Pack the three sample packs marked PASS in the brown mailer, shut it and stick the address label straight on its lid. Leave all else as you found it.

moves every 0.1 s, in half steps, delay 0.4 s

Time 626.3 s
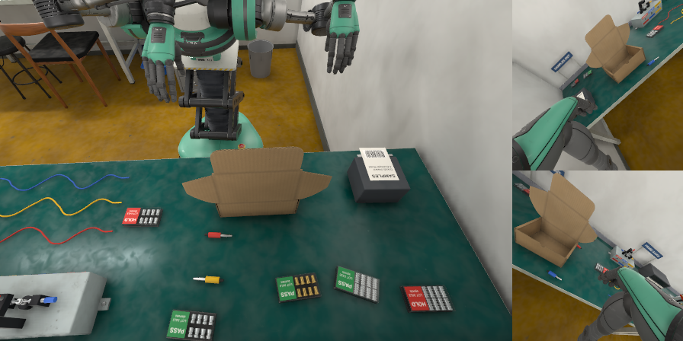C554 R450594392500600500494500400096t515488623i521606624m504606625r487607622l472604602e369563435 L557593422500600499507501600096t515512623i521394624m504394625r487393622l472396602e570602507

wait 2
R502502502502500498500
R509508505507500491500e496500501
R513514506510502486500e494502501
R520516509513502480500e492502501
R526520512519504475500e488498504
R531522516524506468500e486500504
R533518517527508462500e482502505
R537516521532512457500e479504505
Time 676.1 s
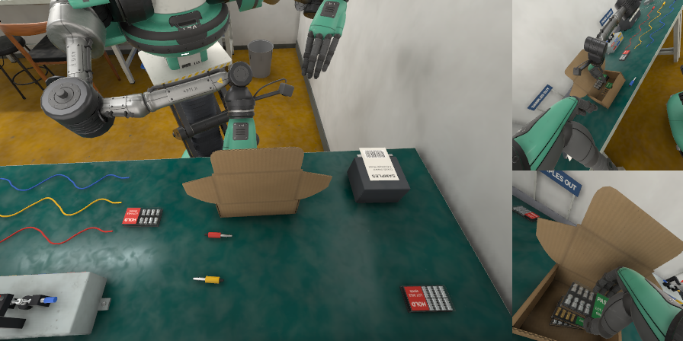C554 R501620338509599494493494400047t515510624i521572626m504573625r487574621l472568609e414576347 L542585404500600500541500591096t515514622i521396625m504392625r487391621l472394601e559583495

R500502500498500500500
R494514503498508502500
R491530505498514502500
R493552505498512502500
R496568503t501521497e503522510
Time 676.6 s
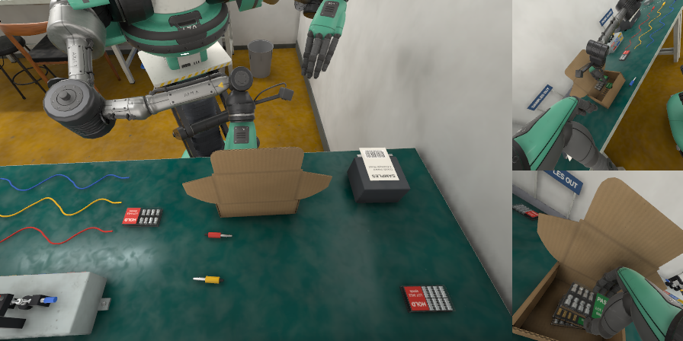C554 R501621339510599494493494400047t514510624i521572626m504573625r488575622l472568609e414578347 L542585404500600500541500591096t515514622i521396625m504392625r487391621l472394601e559583495

R498558500
R500538498
R500518500
hold
hold
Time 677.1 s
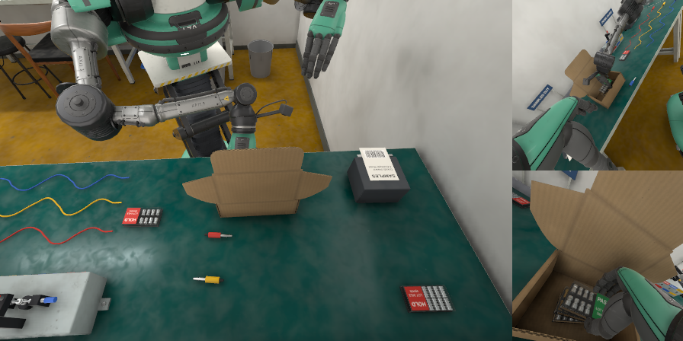C554 R499634339507599492486493401047t514510624i521572626m504573625r488575622l472568609e415582350 L542585404500600500541500591096t515514622i521396625m504392625r487391621l472394601e559583495

hold
R498502500t501515499i499492498m500495499
R498500500t500505500i500497500m500498500r500499500
R500498500t500499500i500501500m500501500r500501500l500501500
Rt500499500i500501500m500501500r500502500l500502500
Rt500499500i500502500m500502500r500502500l500503500
Rt500498500i500502500m500502500r500503500l500503500
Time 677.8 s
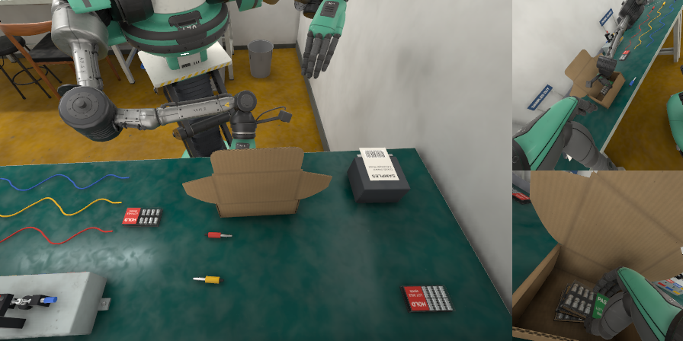C554 R499636339508599492486493401048t514510624i521572625m504574626r488575622l472568609e415584350 L542585404500600500541500591096t515514622i521396625m504392625r487391621l472394601e559583495

Rt500495500i500507500m500507500r500507500l500507500
Rt500496500i500510500m500509500r500507500l501510500
Rt501500500l501511500
Rt501504500i500498499m500498499r500499500l500502500 Lt500499501i500499500m500502501r500502501l500501501
R500472502t501509500i500490499m500490499r500492500l500493500 L488494475498492500500t500493502i500506500m500507500r500507501l500505503
R498436502t500514500i500488500m500488500r500488500l500489500 L471486442494480501500t500487502i500511500m500512500r500513501l500510505
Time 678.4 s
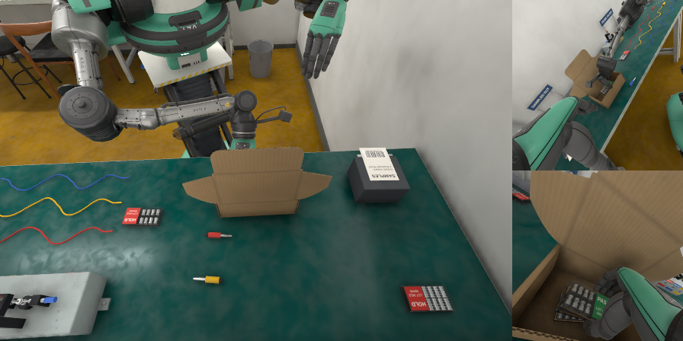C554 R499636339508599492486493401056t514506624i521576626m504578626r488580622l472573609e415584350 L542585404500600500541500591096t515514622i521396625m504392625r487391621l472394601e559583495

R484420500501500494500t500513500i500490500m500489500r500488500l500496500 L463480425492478499500t500486502i500512500m500512500r500512500l500509505e531458453
R466428501502498484500t500512500i500496500m500495500r500494499l500497500 L462482423492482501500t500488501i500512500m500513501r500511500l500509504e521502420
R454436503503496477500t500501500m500499500r500496500 L462482421494484501500i500513500m500513500r500511500l500510502e513524399
R442436502502494471500t500505499i500496499m500497499 L459482413494484501500i500512500m500512500r500512500l500511502e505526384
R431434500501494467500t500502500i500498500m500498500e382478493 L454480406494484499500t500498498i500512500m500512500r500511500l500511500
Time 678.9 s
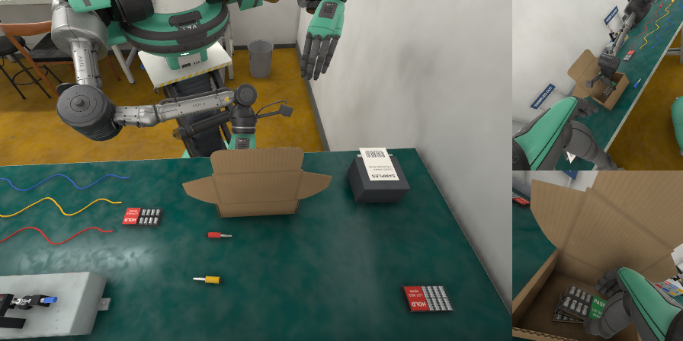C554 R499630339508599492486493401047t515513624i521574625m504575625r488577622l473574609e415582349 L539584399500600498535502594091t515508624i521404625m504400625r487399622l472400605e562577493

R426432493503494465500t500504500m500499500e369472505 L451478402494486499500t500492499i500512500m500512500r500512500l500512500
R429428482503492465500t501509498i500497499m500498499e363466518 L451478400494486501500t500490500i500505500m500512500r500512500l500511500
R431428470503490465500t500501500i500501500m499500500 L453480400494486501500t500489500i500504500m500505500r500505500l500505500
R433430459503488463500m500501501 L453482402494486501500t500489500m500504500r500505500l500503500
R434446449501488464500i500502501m500501501 L453482402494488501500t500489500
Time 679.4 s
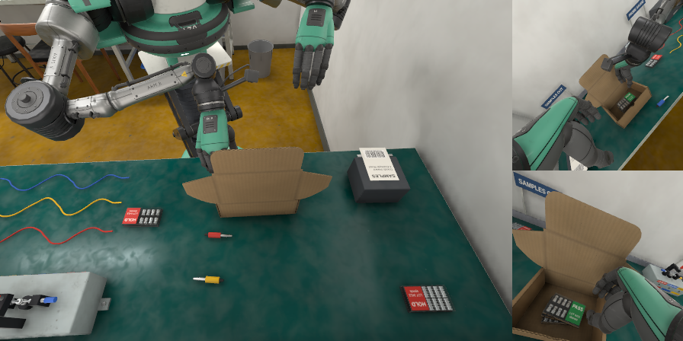C554 R487612340529595494489497401029t515524624i521567625m504568625r488569622l473571609e393577346 L529579377500600493520506598059t515495625i521423625m504420625r487418622l472418609e564581466

R433466441499488466500 L453484402496488501500t500497500i500503500m500503500
R434490439499490468500 L453484402496488499500t500499500i500501500m500501500
R443510442500492470500 L455486401496488499500t500498500i500501500
R468520458499496480500 L458490409496488501500t500497500i500499500m500499500
R493520477499498490500 L464494418496490501500t500497500
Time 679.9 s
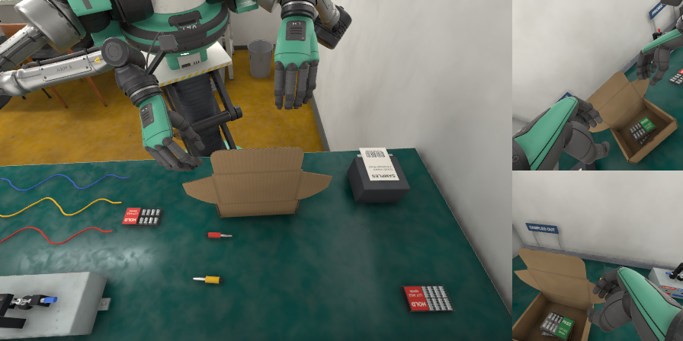C554 R470594332559581500498501400027t515526624i521568625m504568626r488569622l473571609e357566357 L517574350500599490507510599032t515479625i521431625m504431625r487430622l473428609e556579436

R503514492 L475502443496494501500
R502506500500500498500 L487508468496496501500
L496508486
hold
R502498500
